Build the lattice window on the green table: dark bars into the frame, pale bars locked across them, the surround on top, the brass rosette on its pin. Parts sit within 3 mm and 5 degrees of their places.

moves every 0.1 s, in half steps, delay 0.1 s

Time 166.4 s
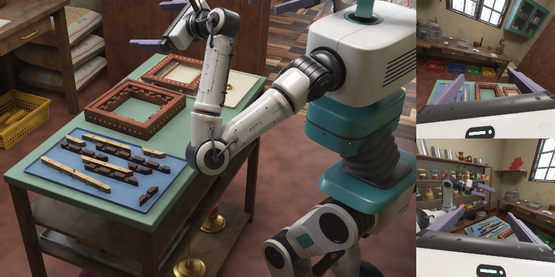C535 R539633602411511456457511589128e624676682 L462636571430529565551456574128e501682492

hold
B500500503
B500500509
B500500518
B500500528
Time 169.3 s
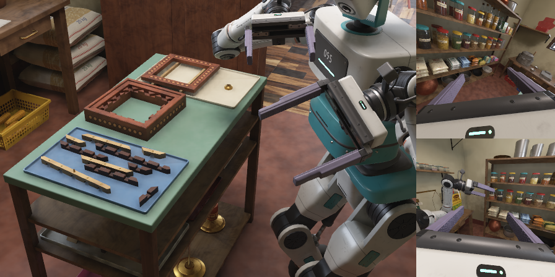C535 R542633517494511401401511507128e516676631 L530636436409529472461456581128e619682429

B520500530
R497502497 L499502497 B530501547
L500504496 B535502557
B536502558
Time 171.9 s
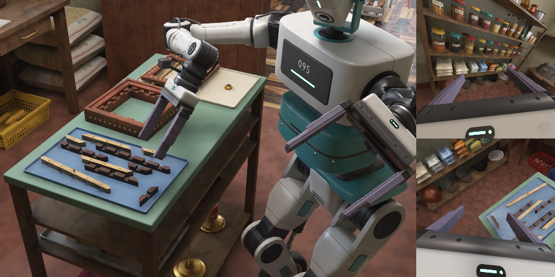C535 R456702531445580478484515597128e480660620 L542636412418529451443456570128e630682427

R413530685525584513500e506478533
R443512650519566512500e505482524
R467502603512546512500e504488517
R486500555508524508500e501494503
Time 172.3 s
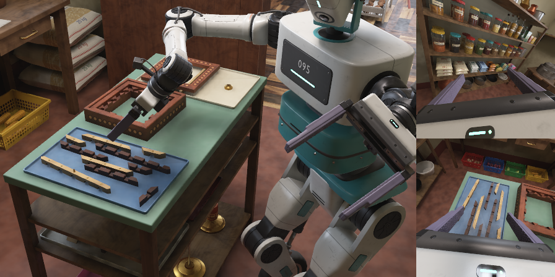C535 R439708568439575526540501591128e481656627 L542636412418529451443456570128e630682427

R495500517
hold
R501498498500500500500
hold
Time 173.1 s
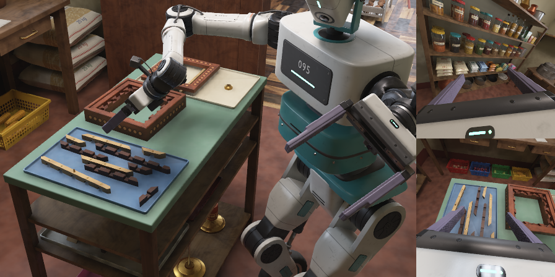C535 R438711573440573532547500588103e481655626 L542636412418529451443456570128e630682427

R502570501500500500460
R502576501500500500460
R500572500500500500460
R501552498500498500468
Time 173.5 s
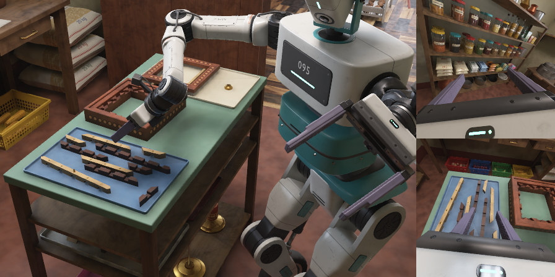C535 R438726573440573532547500588041e481662624 L542636412418529451443456570128e630681427

R500532500
R500514500
hold
hold
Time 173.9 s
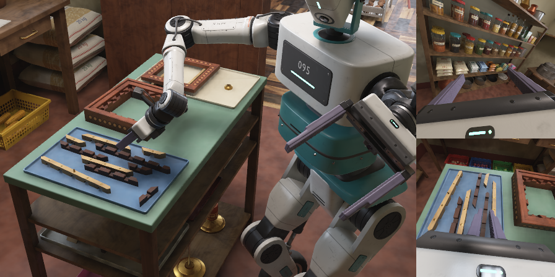C535 R438732573439573532546500589020e481664624 L542636412418529451443456570128e630681427

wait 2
R500508500
R500520500
R500530500
R500534500
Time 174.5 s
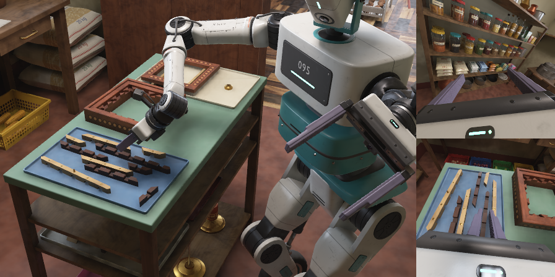C535 R438736573439573532546500589020e481665623 L542636412418529451443456570128e630681427

R500530500
R500518500
R500508500
R501504498
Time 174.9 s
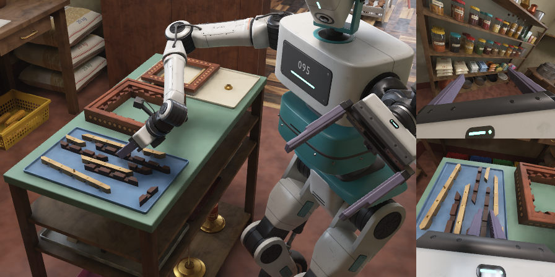C535 R438740573439573532546500589020e482667623 L542636412418529451443456570128e630681427

hold
hold
R500498500500502500480
hold
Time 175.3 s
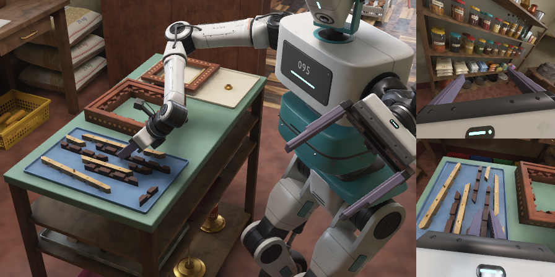C535 R438740573439573532546500589020e482668622 L542636412418529451443456570128e630681427

hold
hold
hold
hold
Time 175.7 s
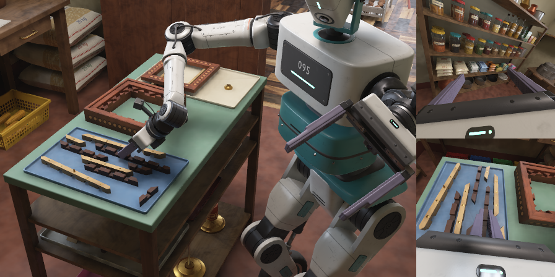C535 R438740573440573532547500588013e481668622 L542636412418529451443456570128e630681427

R500498500
R500488500e498486504
R500476500
R500464500
R501454503
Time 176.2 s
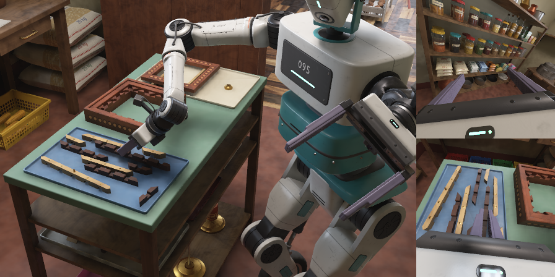C535 R438735573440573532547500588013e481665623 L542636412418529451443456570128e630682427

R501442513500504500500
R500438530500510500500
R499446558500518500500
R499458589500526500500
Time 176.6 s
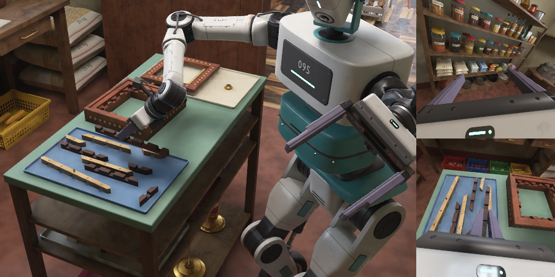C535 R438723580442573536553500585013e482659629 L543636412418529451443456570128e630682427

R501472605500532500500
R502484609503536499500e522484555
R502494609503536499500
R502498609500534500500
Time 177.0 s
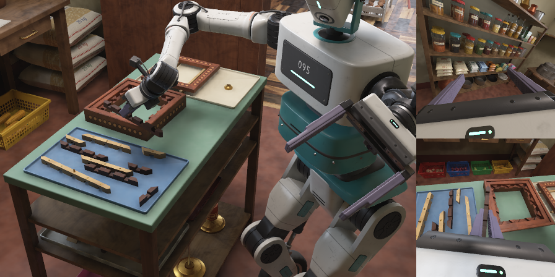C535 R438719603454573550573500568013e488657642 L542636412418529451443456570128e630682427

R502500609500534500500
R502502609502534501500
R502506607502534501500
R504510604500534500500
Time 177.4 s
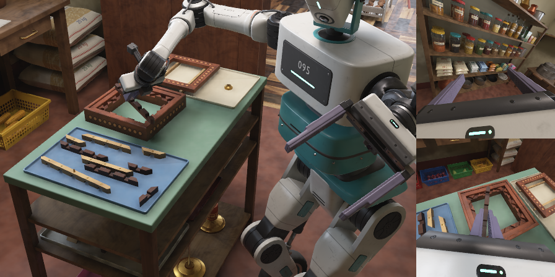C535 R439719628468573560588500547013e495657653 L542636412418529451443456570128e630681427

R503520595500530500500
R501528581502526501500
R502532553502516501500
R501530522500508500500e500498500
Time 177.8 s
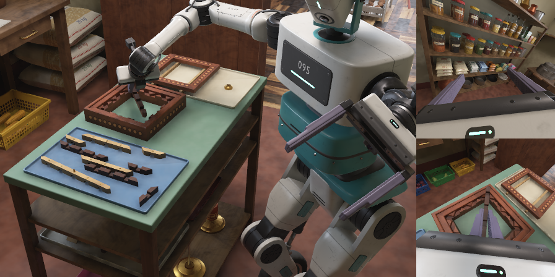C535 R439725645480573565596500529013e499658657 L542636412418529451443456570128e630681427

R501516507
hold
hold
hold
R499506497496500500500
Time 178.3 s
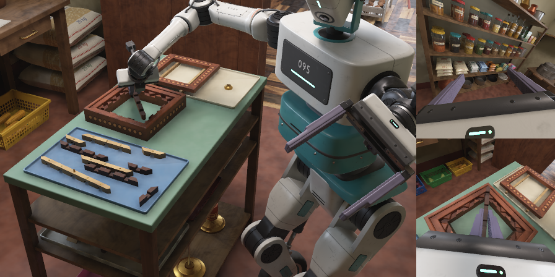C535 R440727646481573566596500528013e499657657 L542636412418529451443456570128e630682427

R497512497492500499500
R499514497
R500514500
R500510504
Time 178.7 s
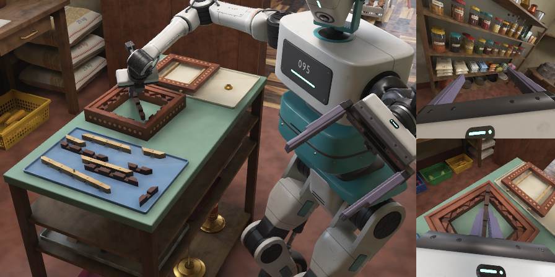C535 R439730645481575563596500528013e499658657 L542636412418529451443456570128e630682427

R499504508
R497502507
R498502506
R498506504504500502500
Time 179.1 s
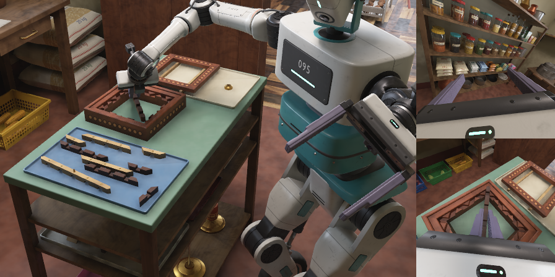C535 R439731646482576563596500528013e499658657 L543636412418529451443456570128e630682427

R498508504506500502500
R499512502
R502514501502500501500
R500518500
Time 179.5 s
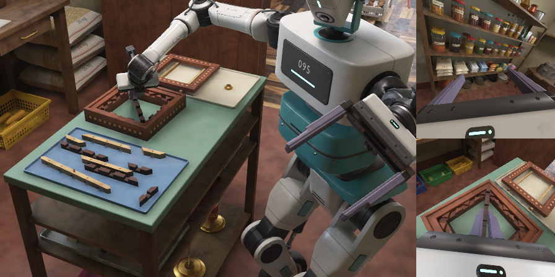C535 R439732646481574565596500528013e498659656 L543636412418529451443456570128e630682427

R500518500
R500510500
R500508500500500500500
hold
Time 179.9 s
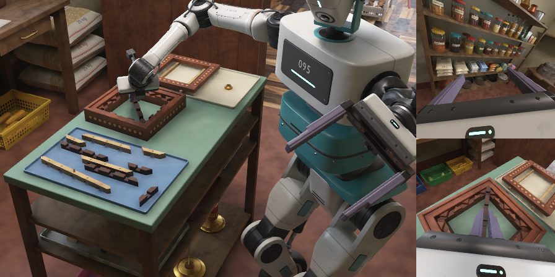C535 R439734646481573565596501528013e498659656 L543636412418529451443456570128e630682427

hold
R500502500
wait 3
R500500500
hold
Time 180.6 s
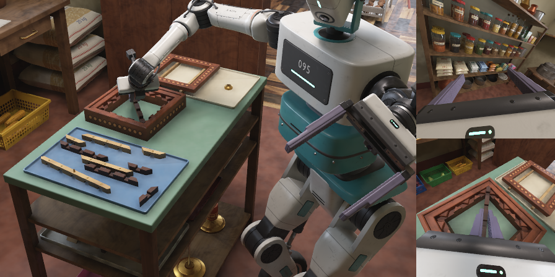C535 R439734646481573565596500528013e498659656 L542636412418529451443456570128e630682427

hold
hold
R500500500500500500510
R500500500500500500507
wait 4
R500498500
R500492500
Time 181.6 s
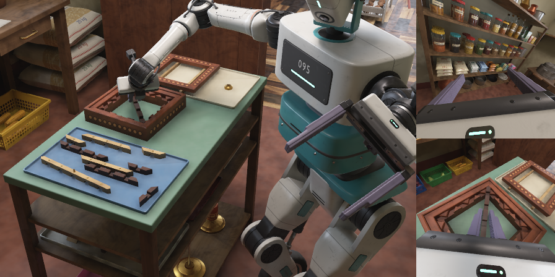C535 R439734646481573565596500528020e498659656 L542636412418529451443456570128e630682427

R502482501
R502468501
R500456500
R500454500
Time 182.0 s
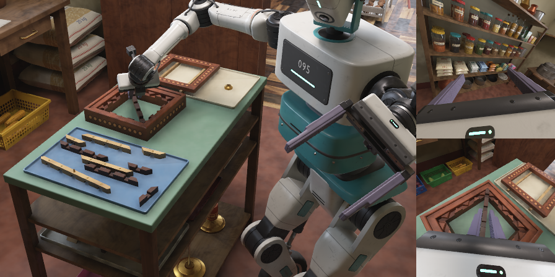C535 R439729646480573565596501528020e499657657 L542636412418529451443456570128e630682427

R501462492500496500500
R502478464500480500500
R505492432500462500500
R509498406498450499500
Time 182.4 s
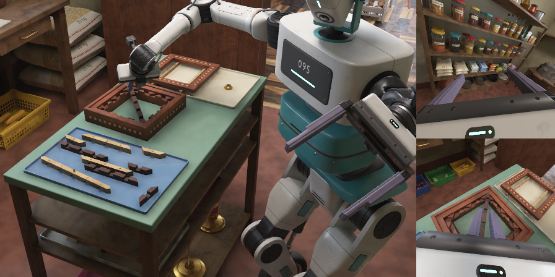C535 R440722641473573563592501538020e500656658 L542636412418529451443456570128e630682427

R511500392499442497500
R511500387499438497500
R512502385498438499500e489496489
R514502384498438499500
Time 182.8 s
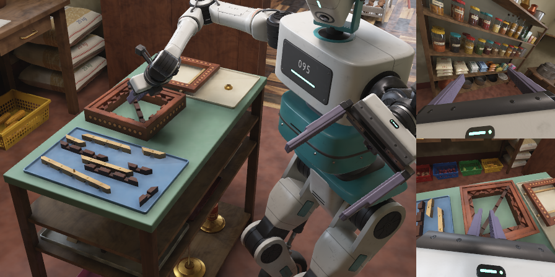C535 R442722617450574545567500575020e498657656 L542636412418529451443456570128e630682427

R515500383499438497500
R517502383499440497500
R517500383499440497500
R519500384499438497500
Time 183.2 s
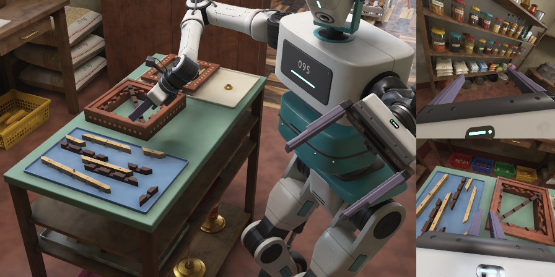C535 R446722591436575517526500597020e495657652 L542636412418529451443456570128e630681427

R521502383499438497500e485496479
R521502383499438497500e484492480
R524500382499438497500e484496480
R526500383499438497500e483498473
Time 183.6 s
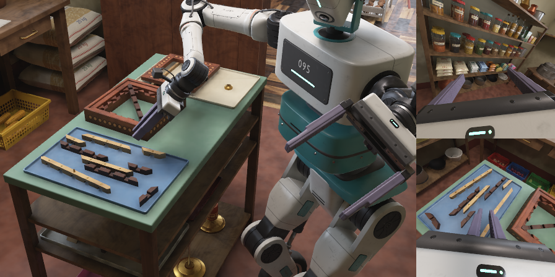C535 R450722565437576486478500598020e491657647 L543636412418529451443456570128e630682427

R525502385501438498500e480494470
R527508385501438498500
R527514390499440497500
R524524402499446497500
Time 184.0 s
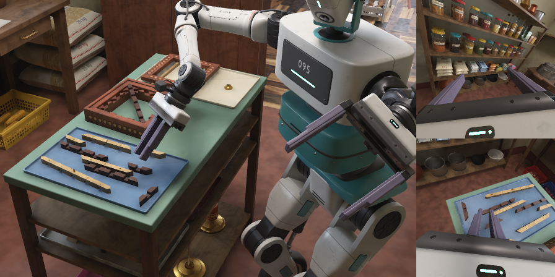C535 R456723539451577460436499577020e486656639 L543636412418529451443456570128e630682427

R518534421501456498500
R512536451500472500500e488508471
R507532479498488499500
R502518496
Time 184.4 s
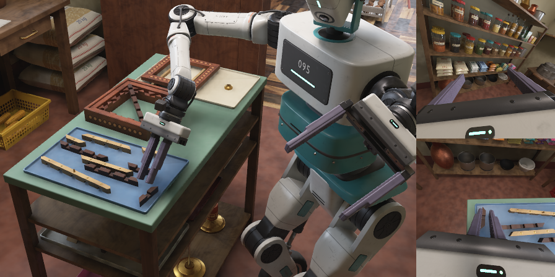C535 R460730524464578448417500556020e483659632 L542636412418530451443456570128e630682427

R500506500500500500500
hold
hold
R499508502500498500504
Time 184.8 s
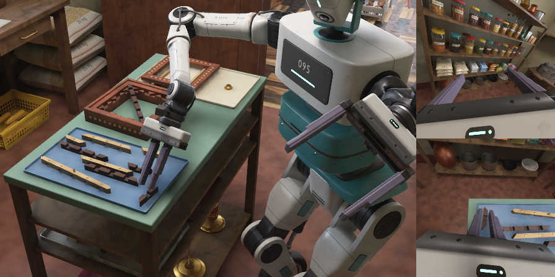C535 R460732524465578448417500556020e483659632 L543636412418529451443456570128e630682427

R498520504500496500500
R498530504
R499534502
R500528500
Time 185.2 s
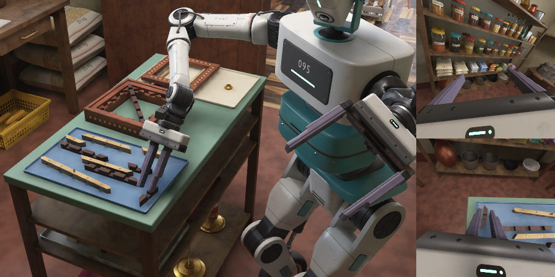C535 R460737524466578447416500554024e484662632 L542636412418529451443456570128e630682427

R500520500
hold
R502502501
hold
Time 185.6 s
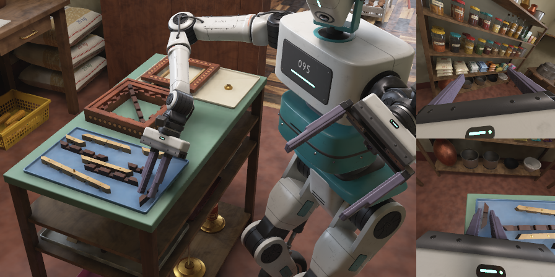C535 R460740524466578447416500554024e484663631 L542636412418529451443456570128e630682427

hold
R500500500501500498476
hold
hold
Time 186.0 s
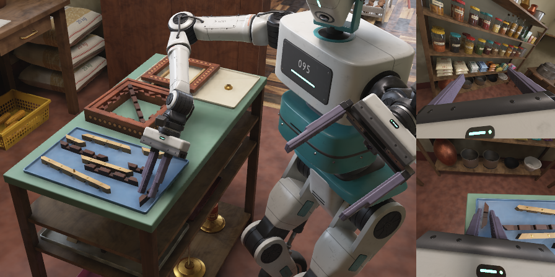C535 R460740524466578447416500554024e484663631 L542636412418529451443456570128e630682427

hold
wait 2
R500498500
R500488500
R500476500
